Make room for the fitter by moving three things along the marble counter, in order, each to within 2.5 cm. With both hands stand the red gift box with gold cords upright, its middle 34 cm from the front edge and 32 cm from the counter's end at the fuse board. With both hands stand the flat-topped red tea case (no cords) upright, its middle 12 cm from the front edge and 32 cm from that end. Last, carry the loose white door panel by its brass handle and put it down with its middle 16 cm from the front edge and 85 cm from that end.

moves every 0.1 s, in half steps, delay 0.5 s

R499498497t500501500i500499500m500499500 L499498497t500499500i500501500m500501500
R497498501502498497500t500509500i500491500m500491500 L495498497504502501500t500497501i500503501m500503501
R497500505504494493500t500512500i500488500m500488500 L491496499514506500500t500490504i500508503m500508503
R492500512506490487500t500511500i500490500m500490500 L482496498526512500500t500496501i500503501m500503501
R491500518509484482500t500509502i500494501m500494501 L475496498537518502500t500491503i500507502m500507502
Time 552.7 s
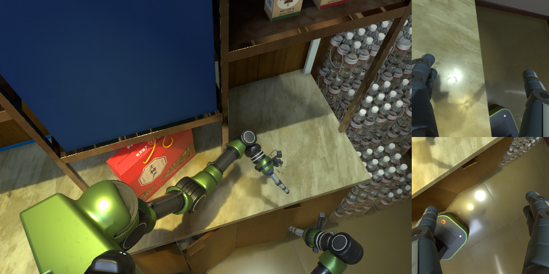C559 R578826340513591540598495479126t500425646i512574647m488574647e525802260 L561851406567573485508473404126t500575645i512426647m488426647e468796367

R487498523511480476500t500502500i500498500m500498500 L467494500548524503500t500486503i500511503m500511503
R486498529513474473500t500509501i500493501m500493501 L458492501557528504500t500505498i500496498m500496498
R485498531514470468500t500520500i500484501m500484501 L450490503563532503500t500502499i500498499m500498499
R484498532515468467500t500502500i500498500m500498500 L445488504566534505500t500511496i500492497m500492497
R482496531515468467500t500491498i500506498m500506498 L440484504566536505500
R482496531513468465500i500510498m500510498 L436480503568536506500
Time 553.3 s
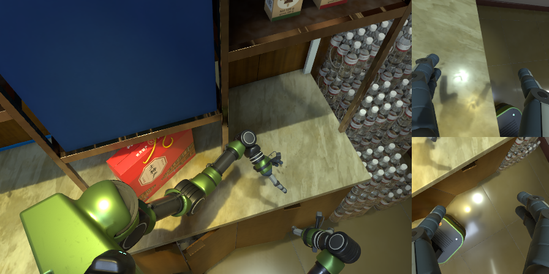C559 R577827342517588544598489485104t500440647i512561648m488561648e523803260 L559851406565575491501487401115t500566649i512433649m488433649e465799363

R482494531513466465500 L430476504568536506500
R482494531511464464500 L426472504567536508500
R482492531510464466500 L421468503566538509500
R480490530510464466500 L420462502565538514500
R481488528509462465500 L415458502564540516500
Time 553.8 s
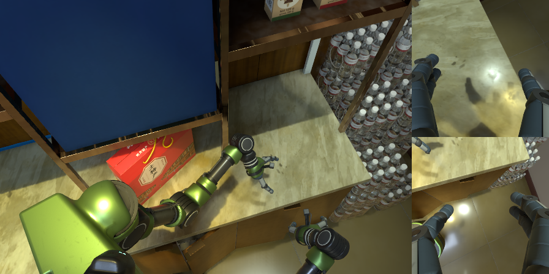C559 R575826349524580555595470501091t500446647i512554648m488554648e520804260 L549849408563577508481526406123t500570647i512430647m488430647e460805355

R481488528509462465500 L411452501562540519500
R481486528509460465500 L407448499560542522500
R481486528509460465500 L404446497557542526500
R480484527507460464500 L402442493554544531500
R480484527507460464500 L400440492551544536500
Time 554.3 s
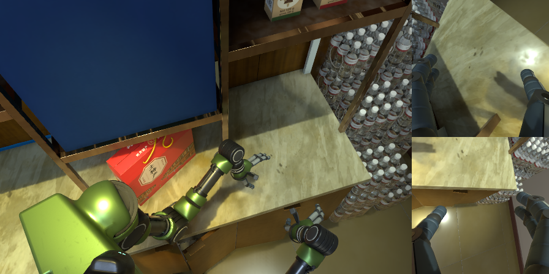C559 R571825356527568568583447520104t500439645i512560646m488560646e516805260 L535844410564572527456563436126t500572646i512429647m488429647e450812343

R481484526507460464500 L404442490545542537500
R483486522506462466500 L411446490538538537500
R484486521505468470500 L421454489530534534500
R486488517505472474500 L433462489524528533500
R490490512503480481500 L449474490517520525500
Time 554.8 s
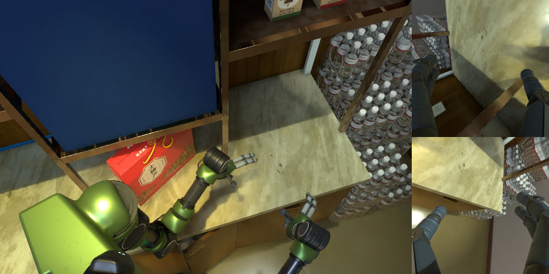C559 R568822363522558578559428537104t500439645i512560646m488560646e514806261 L516833410563568537433572482126t500572646i512429647m488429647e440815333

hold
hold
hold
hold
L499498497
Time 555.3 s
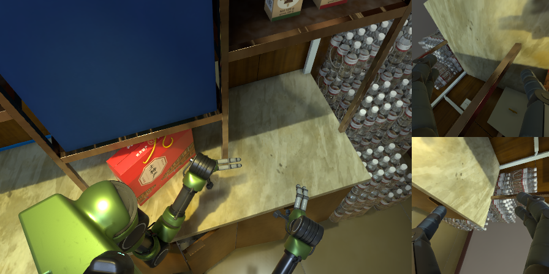C559 R564819368514550585530416545104t500439645i512560646m488560646e513805263 L498823408556573539417553519126t500572646i512429647m488429647e434816326

hold
hold
R499498494 L498496496
hold
L499496494
R498498496
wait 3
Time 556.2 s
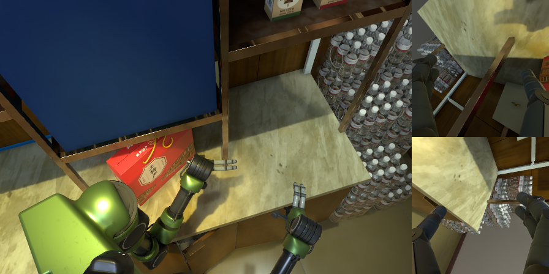C559 R563819369512549586524414546104t500439645i512560646m488560646e513805263 L494821408553575539415547525126t500572646i512429647m488429647e433816325

R499504497e503504502 L498504499e502506501
R499514497e503514502 L498514499e502516501
R499528497e503528502 L499528497e502530501
R499540497e502542501 L499540497e502542501
R499552497e502550501 L499554497e500550500
R499564497e500554500 L499564497e498554496
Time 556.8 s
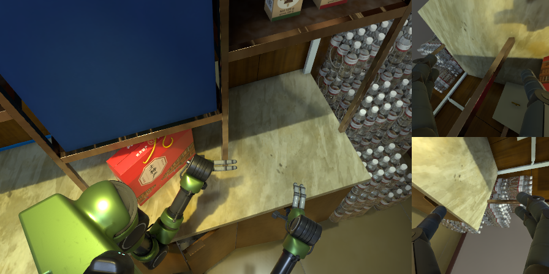C559 R563819369512549586524414546104t500439645i512560646m488560646e513805263 L494821408553575539415547525126t500572646i512429647m488429647e433816325

R499562497e500556500 L499562497e497554498
R498558496e500554500 L498558496e500554500
R498554496e502554501 L498554496e502554501
R499554497e502554501 L499554497e502556501
R498554499e502554501 L498554499e502556501
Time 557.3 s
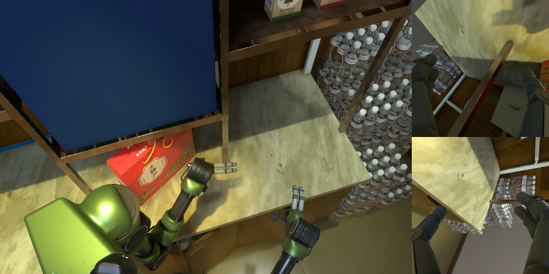C559 R563826369512549586524414546104t500439645i512560646m488560646e513811263 L495829408553575539415547525126t500572646i512429647m488429647e433822325

R498552499e503554502 L498552499e502556504
R498552499e502554501 L498552499e503556502
R499554497e502554501 L499554497e502556501
R499552497e502554501 L499552497e502556501
R499554497e502554501 L499554497e502556501
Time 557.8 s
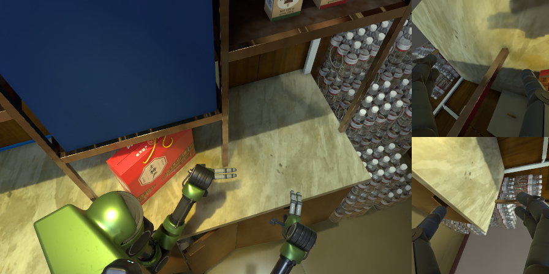C559 R563840368512549586524414546104t500439645i512560646m488560646e513825262 L494842408553575539415547525126t500572646i512429647m488429647e432836324

R499554497e502554501 L499552497e502556501
R499552497e502554501 L499552497e502556501
R499554497e502554501 L499554497e502556501
R499554497e502554501 L499554497e502556501
R499552497e502554501 L499552497e502556501
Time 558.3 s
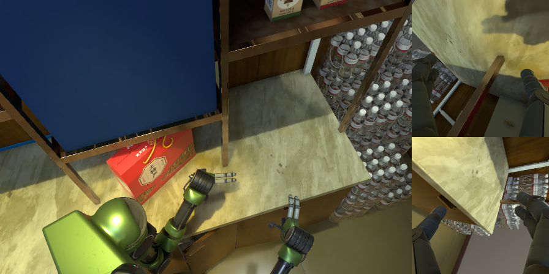C559 R563850369512549586524414546104t500439645i512560646m488560646e513834262 L494852408553575539415547525126t500572646i512429647m488429647e432845324

R499552497e502554501 L499552497e502556501
R499550497e502554501 L498550499e502556504
R498546499e502554504 L498546499e504556505
R498536499e504548505 L498536499e507550507
R498524499e502532504 L499524497e506536506
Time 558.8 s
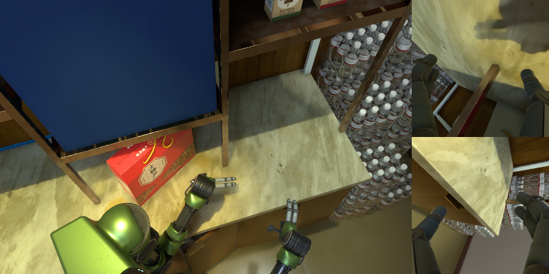C559 R563862369512549586524414546104t500439645i512560646m488560646e513848262 L494865408553575539415547525126t500572646i512429647m488429647e432858324

hold
hold
R498500496
hold
hold
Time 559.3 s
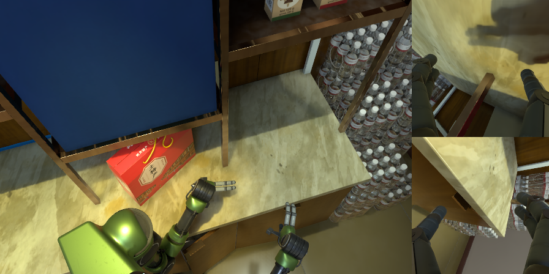C559 R563871369512549586524414546104t500439645i512560646m488560646e513858263 L494874408553575539415547525126t500572646i512429647m488429647e433869325

hold
R496498502501494496500 L487494498503506507500
R494496506502488489500 L472488496507510514500
R490492512502480482500 L452482493510518525500
R487488516504474476500 L435478486511522534500
R483484522504466469500 L420476479511528545500
R482482524505460463500 L408476473507532555500
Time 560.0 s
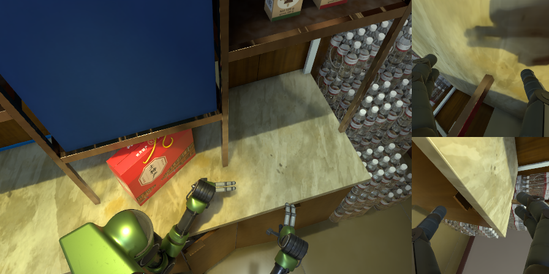C559 R563872369512549586523414546104t500439645i512560646m488560646e513859263 L494874408553575539415546526126t500572646i512429647m488429647e433870325

R480480527505458460500 L401480469503532562500
R479480529506456458500 L399488465498532565500
R477480528506456458500 L401494461492530567500
R477480528504456457500 L403498458487528568500
R478480526503456459500 L404498456482526567500
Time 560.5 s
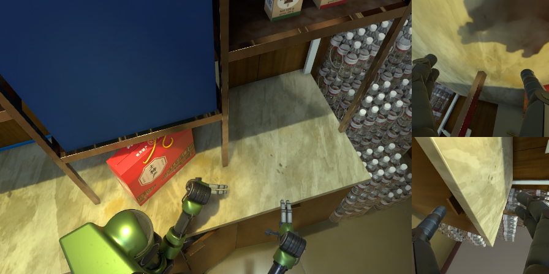C559 R561870372504546588503411546104t500439645i512560646m488560646e513858264 L483871406542583538412526540126t500572646i512429647m488429647e431870323

R477478528503456459500 L406500453478526567500
R477478528503456459500 L409498453473524566500
R477478528504458457500 L410498451472522565500
R478478526504458457500 L412494447467520565500
R478478526504458457500 L414492446466518564500
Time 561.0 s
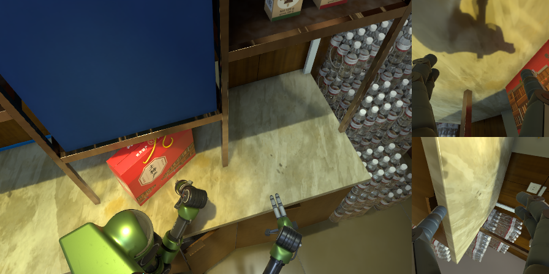C559 R556866378489544589464415538104t500439645i512560646m488560646e512857267 L462869398508596528420489559126t500572646i512429647m488429647e428870319

R479480525504460462500 L421490446464516558500
R480482523502464463500 L426490449465514554500
R481482521502468468500 L437490454468512546500
R484484518503472471500 L446492458471510541500
R486488515503478478500 L458492465476508532500
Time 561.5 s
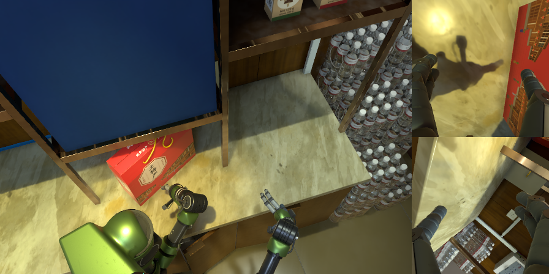C559 R551862384476548585431430520104t500439645i512560646m488560646e512855271 L443869388467594512441470575126t500572646i512429647m488429647e424869315

R489490510502484482500 L468494472481504526500
R494492506502490489500 L479496481489502517500
hold
hold
R499498497
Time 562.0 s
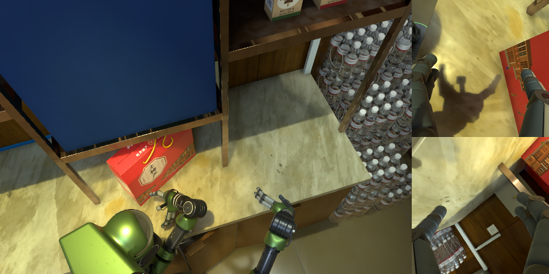C559 R547858389468553578413450499104t500439645i512560646m488560646e512852275 L428867378436576495460472587126t500572646i512429647m488429647e418868309

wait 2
L488498504497502501500
L476498511495502504500
L466498516494502506500
L462498518496502507500
L461500520501500503500
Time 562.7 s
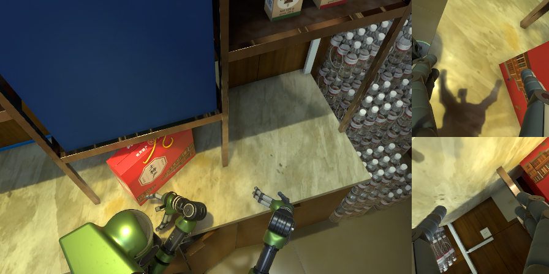C559 R546858390467554577411454494104t500439645i512560646m488560646e512852275 L425866376430571492463473589126t500572646i512429647m488429647e417868308

L459500523507500497500
L453502529517496489500
L445504536524494482500t500503499
L441506543529490478500
L442506548528488475500t500505498
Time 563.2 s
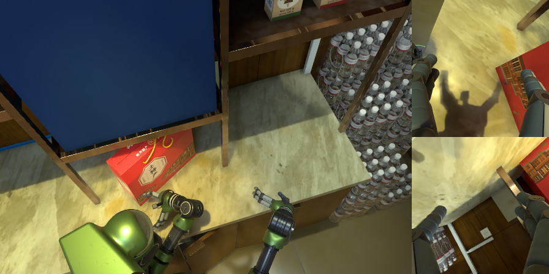C559 R546858390467554577411454494104t500439645i512560646m488560646e512852275 L420866379428569491465475590126t500572646i512429647m488429647e418867306

L444504552526486474500t500506498
L448502554525486473500
L449498555523486472500t500507498
L452496559521486471500t500507497
L453494560519484472500t500507497
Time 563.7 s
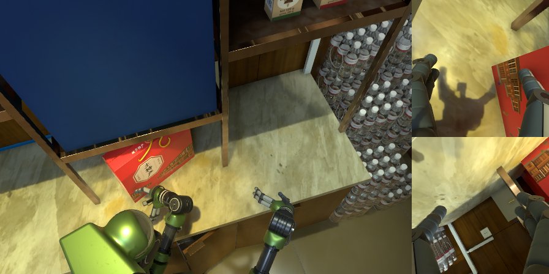C559 R546858390467554577411454494104t500439645i512560646m488560646e512852275 L411867386435576497459468585123t500569647i512429647m488429647e421867301

L456494560518484473500
R497498498 L462492554515486477500t500507497
R493498500501498498500 L466492545513488480500
R477496509504494498500 L467494524513490487500
R457494518505486496500 L468498505519490493500
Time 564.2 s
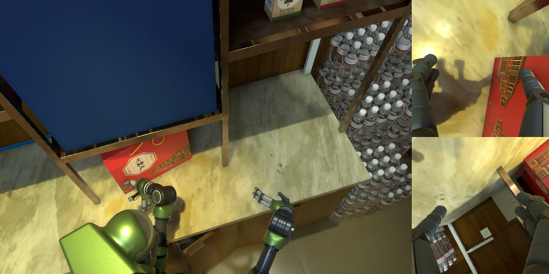C559 R546858390467554577411454494104t500439645i512560646m488560646e512852275 L401868397451587504444465575125t500571646i512429647m488429647e429869309

R430490531508478495500 L462500489527488496500
R409488541512472493500 L454502482531488496500
R392486549514468493500 L447502482535486494500
R380484553515466491500 L446502488537486491500t500498501
R373482555518464490500 L448496499539488487500t500496502
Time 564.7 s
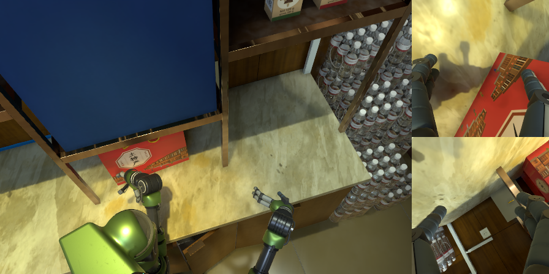C559 R545858391466554577411455492104t500439645i512560646m488560646e511852276 L394867406463593509432467566126t500573645i512429647m488429647e430870318

R370484556518462490500 L453492510538492482500t500495502
R368482555518462490500 L459486519538496479500
R368482555518464490500 L466480526536498478500
R369480558517466489500 L470474531534502477500
R371480559518468488500 L475468534534504474500
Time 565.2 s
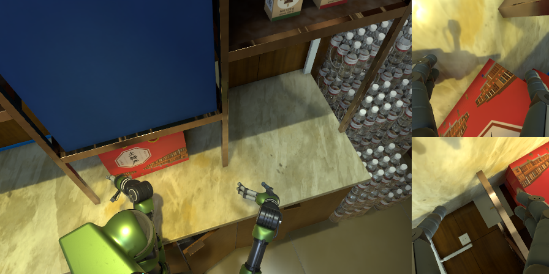C559 R527856399454550573412460473104t500439645i512560646m488560646e507851279 L385867404465591524426458552126t500577643i512429647m488429647e433869309

R377478563518470488500 L481464533532506473500
R382480564519472486500 L485462533529508474500
R395480562516476487500 L491462528525508476500
R410482558514480485500 L494464524523508479500
R429482549512486489500 L497470519518508483500
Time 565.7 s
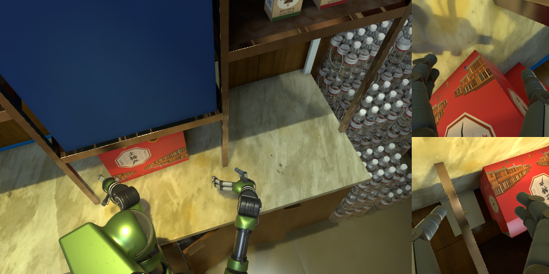C559 R498852412439545565421472445104t500439645i512560646m488560646e499847287 L377864410479585548418458538126t500573645i512429647m488429647e436869311

R448486540509490489500 L497476515515506488500
R467490524 L499484509510504492500
R483494511
hold
hold
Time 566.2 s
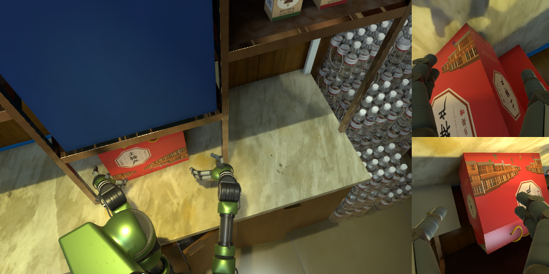C559 R476848425432545558431486429104t500439645i512560646m488560646e493838297 L375857417496577564413466535126t500573645i512429647m488429647e433869317

hold
R486494510502498497500 L502492501502502497500
R473488523504496493500 L505486508504504493500
R459482538508496488500 L506478513509508489500
R450480544510494485500 L508474517513508487500
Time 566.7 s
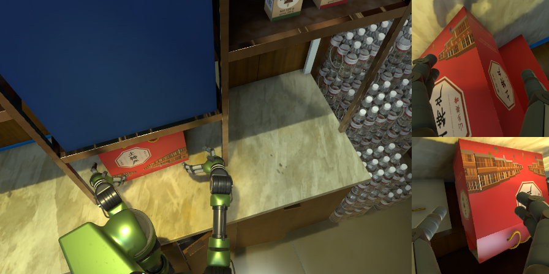C559 R470847430432546557433491426104t500439645i512560646m488560646e491835300 L375855419500573568412468535126t500573645i512429647m488429647e433870318

R446478546511494483500 L507470519514510485500
R443476547511494483500 L508466520514510485500
R443474544512494482500 L509466523515514484500
R442476541512494482500 L509470523518516480500
R451478530510496485500 L507476519518518480500
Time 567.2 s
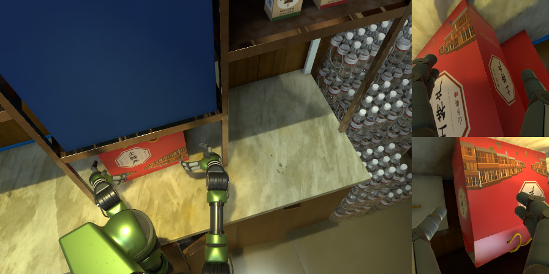C559 R466846434432547557434495425104t500439645i512560646m488560646e490831303 L376852421505571571412470536126t500573645i512429647m488429647e431870320

R459482519508496488500 L506482513516518482500
R465488506 L512490510513512487500
R466492494 L522494510
R465496487 L529498510
R469498485 L531498508
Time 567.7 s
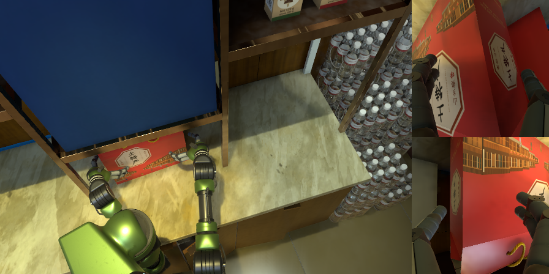C559 R453841445436551558438510422104t500439645i512560646m488560646e483815312 L379846427521560577412477542126t500573645i512429647m488429647e427870325

R473496487502500501500t500503501 L524496506500502500500
Rt500507502 Lt500494503
R483492493t500511503 L512492500t500490505
Rt500513503 L510492499t500487506
Rt500515504 Lt500484506
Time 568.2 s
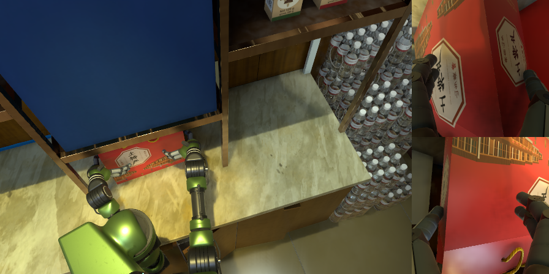C559 R448840445437552558439514422109t500434644i512560646m488560646e480814313 L382845429528555579413479545126t500577644i512429647m488429647e427870325

R486490493t500517504 L510492499t500483507
Rt500519504 L510490499t500481507
R484490492t500520504 Lt500480507
Rt500522504 Lt500479507
Rt500523504 Lt500478507
Rt500524504 Lt500477507
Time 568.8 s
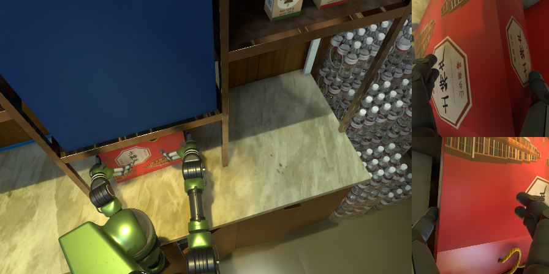C559 R447840445438552559437513423114t500430643i512560646m488560646e479816312 L383845429527555579412481544126t500581642i512429647m488429647e428870324

Rt500525504 Lt500476507
Rt500526504 Lt500476507
Rt500526504 Lt500475507
R477492492t500527504 L513494502t500474507
R472490491t500527504 L516492501
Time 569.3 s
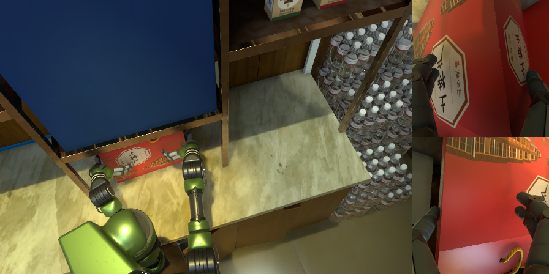C559 R447840445439552560437513424111t500432644i512560646m488560646e479816311 L383844429527555579412481543126t500578643i512429647m488429647e428870325

R472486491t500527503 L518488502t500473507
R471478490t500528503 L518480502t500472507
R472472491 L518474502
R471466490t500529503 L516468501t500471508
R472464491t500530503 L516466501t500470508
R471464490 L516466501t500469508
R471470490t500531503 L516470501
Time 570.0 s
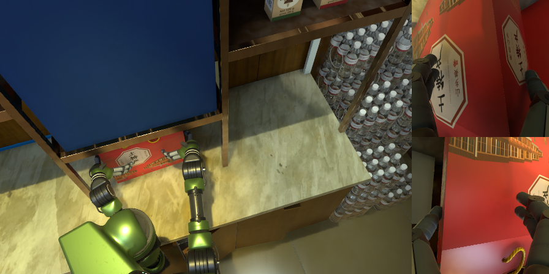C559 R448839445439552560436513424108t500435645i512560646m488560646e479817311 L383844429526555579411481542126t500576644i512429647m488429647e427870325

Rt500532503 Lt500469507
R469486492 Lt500469507
Rt500532502 Lt500468507
Rt500532502
Rt500533502 Lt500467507
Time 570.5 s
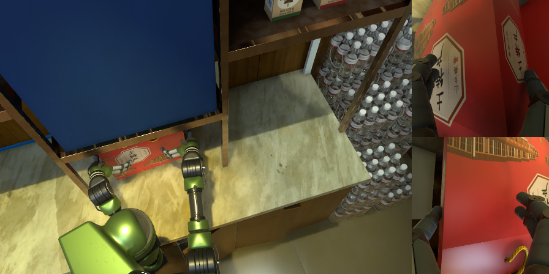C559 R448834445439552561436513425108t500435645i512560646m488560646e479816311 L383839429526555579411481542126t500575645i512429647m488429647e425869328

hold
Lt500466507
hold
Lt500466507
Rt500533501
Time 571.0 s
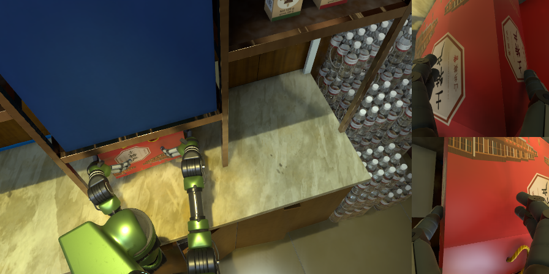C559 R448833445439552561436513425107t500437645i512560646m488560646e479816311 L383838429526555579411481542126t500575645i512429647m488429647e424869328

L519492503
R471492486t500533501 L519492503502514504500
R475492476503494499500 L523492501502518504500t500466507
R481494464501500498500 L529492500504524505500
R487494451501506498500 L533492498505532503500
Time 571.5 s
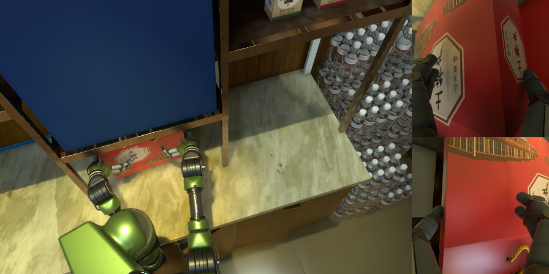C559 R448833445440552561436513425106t500437645i512560646m488560646e479816311 L383838429525555580411481541126t500574645i512429647m488429647e424869328

R494494436501512498500 L538494496505538503500
R500492419503516499500 L544494495506546502500t500465507
R506494406503522499500 L552494493506552502500
R511492400502524501500 L558494492506556502500
R512492398500524500500t500531502 L563494488506558502500
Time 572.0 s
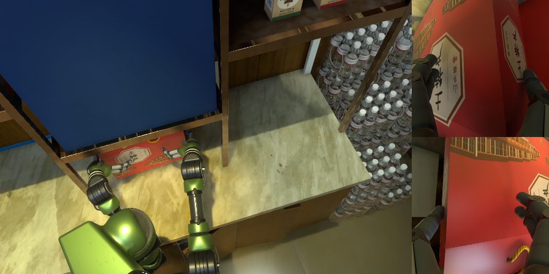C559 R450833441443552564432514428105t500438645i512560646m488560646e479823308 L384838429529555578413481546126t500574645i512429647m488429647e424869329

R511492400501524498500 L566494486507560500500
R511494400501524498500 L570494484507560500500
R512494401501522498500t500531502 L574494482508560498500
R515494400501520498500 L580494476508558498500
R521494399501520498500 L586494470508558498500
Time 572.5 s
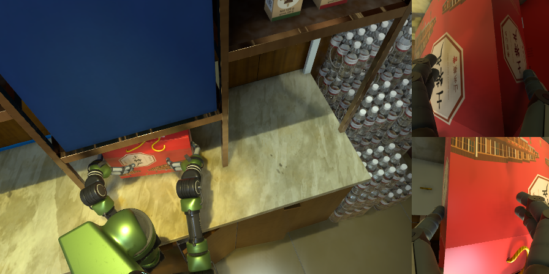C559 R457833427457552574419514443105t500438645i512560646m488560646e478837297 L390838428547553571425481564126t500574645i512429647m488429647e422869330

R526494398500518500500 L595496464508560495500
R535494396500518500500 L604496458508560495500
R543496394500516500500 L614498453509560494500
R555496395499514497500 L624498445509556494500
R567496398499510497500 L633496439507554493500
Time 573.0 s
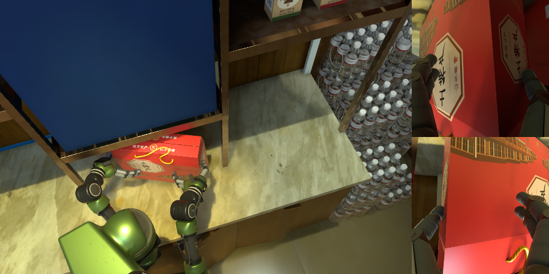C559 R467833404478553582407514466106t500437645i512560646m488560646e477852281 L402838425570548552450480585126t500574645i512429647m488429647e419868333

R575494403499508497500 L641496434507552493500
R584496409500506500500 L645496432507548493500
R590496418500502500500 L648498432505546492500
R595498424500500500500 L651496434504542493500
R602496433501498498500 L653496435504538493500
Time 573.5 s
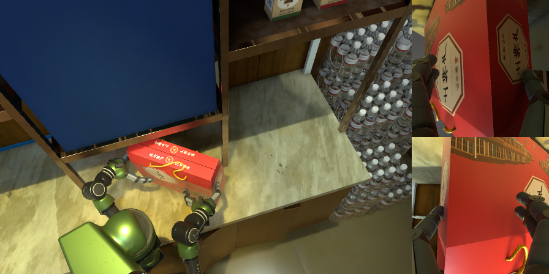C559 R480833384493553584402514483106t500437645i512560646m488560646e478859270 L419838418584543533474480594126t500574645i512429647m488429647e421869331

R607496443 L653496438506534494500
R612496454 L653496438506530494500
R617496464 L653496442507526493500t500465506
R621496476500486500500 L650496445
R625496488501482498500 L647496451504516493500
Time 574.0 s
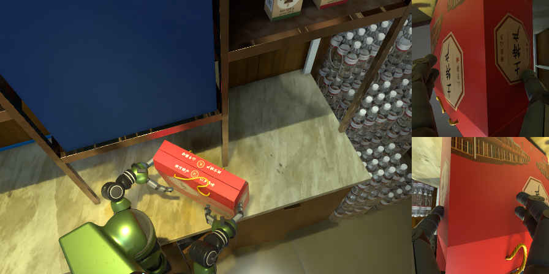C559 R502833365503554584401513495106t500437645i512560646m488560646e485865257 L445838408592538514493480598126t500574645i512429647m488429647e430870322

R627496504501476498500t500532501 L645496454506512494500
R625496517501472498500 L641496461506506494500
R623494531501470498500 L635496466505502496500t500468506
R616494542503468499500 L627494471505500496500
R606494550503468499500t500532502 L616494476505498496500t500469506
